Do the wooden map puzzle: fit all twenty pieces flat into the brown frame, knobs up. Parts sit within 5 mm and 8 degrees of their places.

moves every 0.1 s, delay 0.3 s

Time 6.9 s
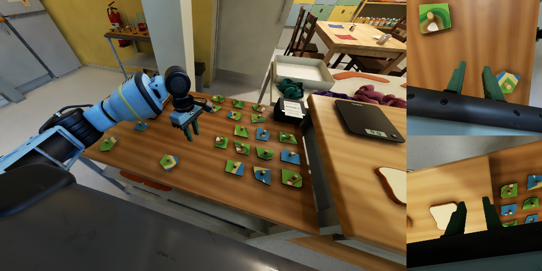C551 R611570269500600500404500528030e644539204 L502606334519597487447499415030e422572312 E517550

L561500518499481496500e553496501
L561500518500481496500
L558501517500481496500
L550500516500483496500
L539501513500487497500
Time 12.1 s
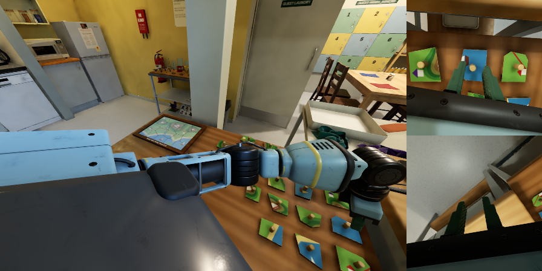C538 R611574191500600500443500582030e597544120 L619619290526594479438499421030e528574310 E556538

L500501500
L499507500501500500500
L499513500
L499516501
L500516500500500499470
L500511500
L500505500
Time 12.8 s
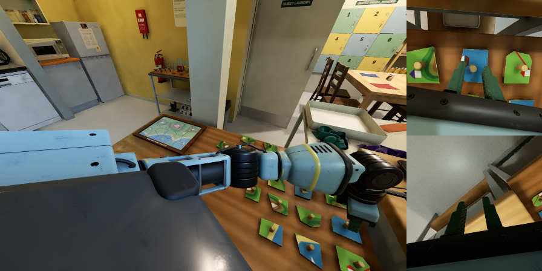C538 R611574191500600500443500582030e597544120 L619623290527594479438500421030e527576310 E556538

hold
hold
hold
hold
L500492500
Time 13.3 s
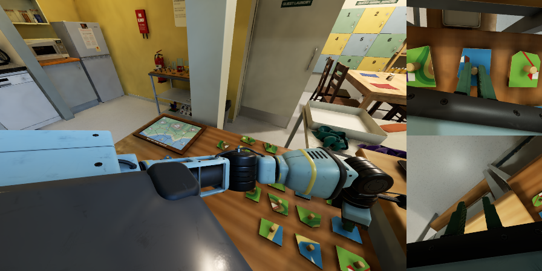C538 R611574191500600500443500582030e597544120 L619627290527594479438501421012e527578309 E556538

L498482501499501501500
L491470506499504501500
L481465512500506500500e488490527
L467472523500507500500
L454485531500507501500
L447495535499506501500
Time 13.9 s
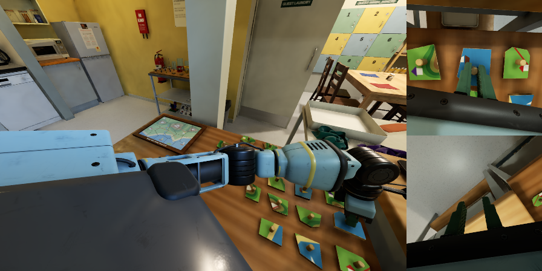C538 R611574191500600500443500582030e596544120 L615615293526594478435500424012e524574316 E556538

L446498535499506500500
L446501535499505501500e451508535
L447501536500504501500
L447501536500503501500
L446501535
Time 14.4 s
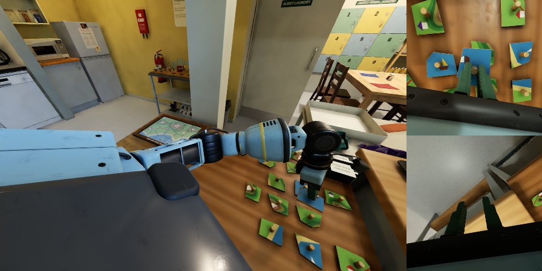C538 R611574191500600500443500582030e597544120 L588611311524594475427500432012e501580337 E556538

L446500535
L447500536
L447501536e444491515
L447501536
L447500536500499500500
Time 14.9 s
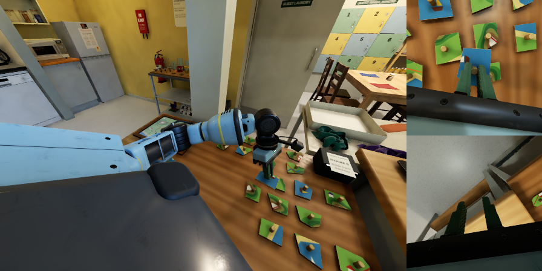C538 R612574191500600500443500582030e597544120 L559611330523594475425500434012e473581349 E556538

L448499535500498500500
L447500535499497500500
L447500535499497500500
L448500536500497500500
L448499536501496500500
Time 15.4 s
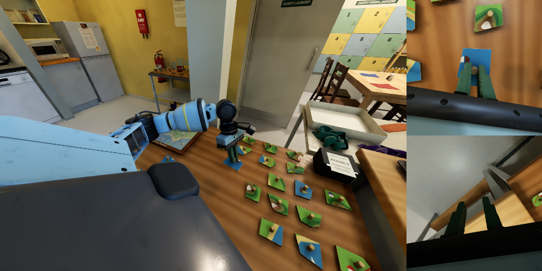C538 R611574191500600500443500582030e597544120 L530611349523594475427500432012e442572351 E556538

L448499535500496500500
L448499535500496500500
L448500535500496500500
L448500536500496501500
L448500535500496501500
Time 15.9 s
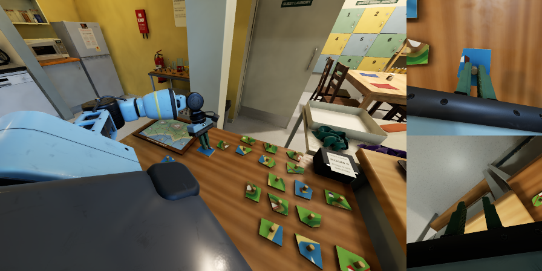C538 R611574191500600500443500582030e597544120 L502611368525594476432500427012e419554346 E556538

L450502534501496500500
L459509528501496500500
L469516521500497500500
L483519512
L493516505500499501500
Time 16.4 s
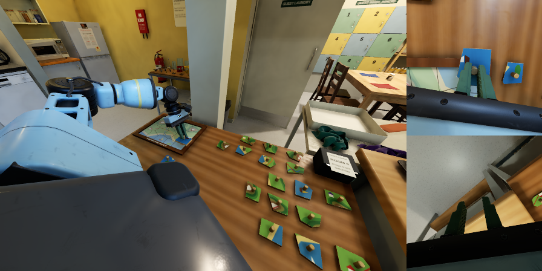C538 R611574191500600500443500582030e597544120 L475613386527594479437500422012e411541342 E556538

L498510500
hold
L501500500
hold
L500500500500500499500
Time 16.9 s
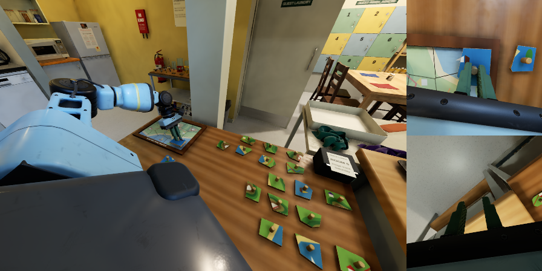C538 R611574191500600500443500582030e597544120 L470620389526594479439499421012e412542342 E556538

L500502500
L500503500
L500505500
L499505500
L499506500
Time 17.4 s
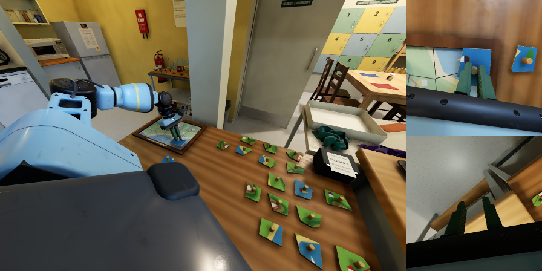C538 R611574191500600500443500582030e597544120 L470620389527594479439500421012e412543342 E556538

L500506500
L500506500
L500505499
L501505499
L501505499
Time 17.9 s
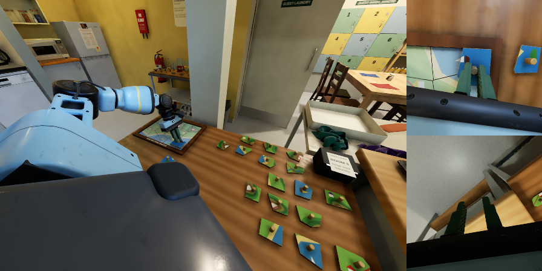C538 R611574191500600500443500582030e597544120 L470623389527594479439500421012e412544342 E556538

L500505500
hold
hold
hold
L500500500500501500510
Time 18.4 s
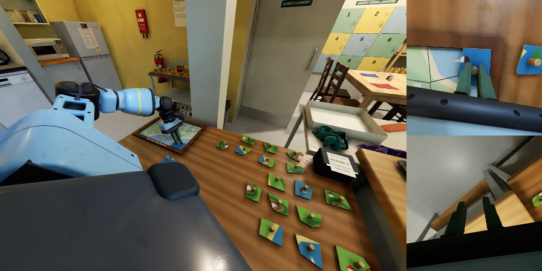C538 R611574191500600500443500582030e597544120 L470626389527594479439500421012e412545343 E556538

L500499500500501500519
L501499500500500500500
hold
hold
L500499500
L500494500
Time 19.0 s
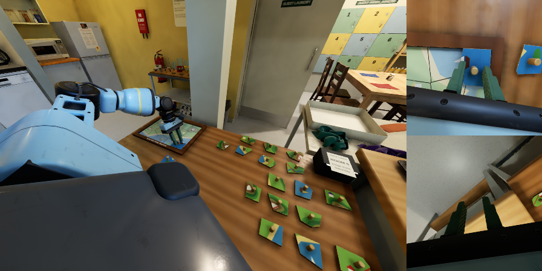C538 R611574191500600500443500582030e597544120 L470625389527594479438500421031e412545343 E556538

L499488499501501500500
L496482491502508502500e494488495
L493480481503517504500e491485492
L490486474506526505500
L489494471508532506500
L489499471509535506500
